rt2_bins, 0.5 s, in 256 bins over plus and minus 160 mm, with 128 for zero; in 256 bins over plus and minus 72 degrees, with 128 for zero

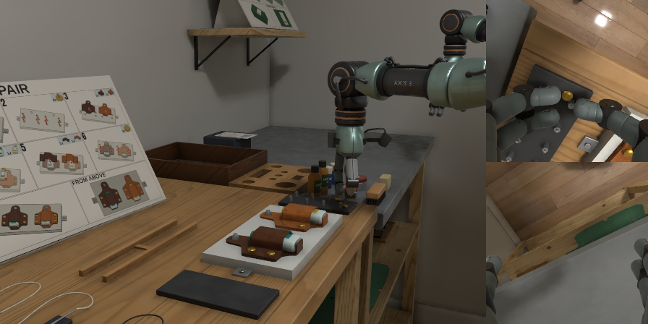R 546 -237 153, 0 0 -100, 0 100 0, 126, tips 0 -75 146, 12 74 147, -12 74 147. L 436 338 30, 0 0 -100, -75 66 0, 11, tips 0 15 129, 12 -13 131, -12 -14 130. Base. Camera -193 1120 326, 76 -62 -22, -63 -78 0

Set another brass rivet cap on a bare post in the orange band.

0 128 128 128 128 128 128 0 128 128 128 128 128 128 128 128 128 127 127 118 128 128 128 232 128 128 128 128 128 128 128 128 128 128 128 128
